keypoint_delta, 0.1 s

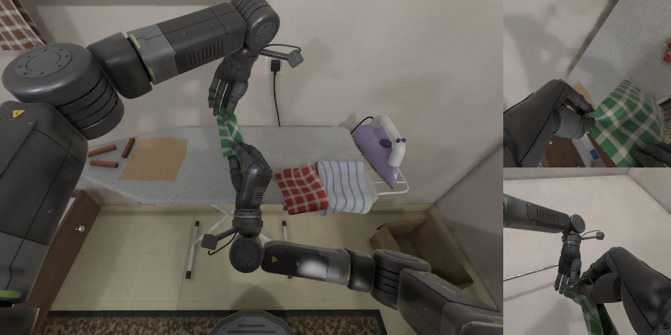R -39 346 361, -43 -15 89, 63 -76 18, 0, tips 16 39 125, 21 52 126, 3 48 126, -13 47 122, -27 49 109. L -62 332 465, -36 84 -40, 10 -39 -91, 0, tips 15 -39 124, 22 -52 126, 4 -54 125, -12 -47 122, -28 -51 109. Base. Head 0 49. Camera 1484, 0 75 66, 100 0 0

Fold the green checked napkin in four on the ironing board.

R471490502500501500500501500t501519493i499490496m501495497r500501500l500501500 L474492501494495497493498505t501494498i498506498m501502499r500500500l500499501 B500500500 E500500
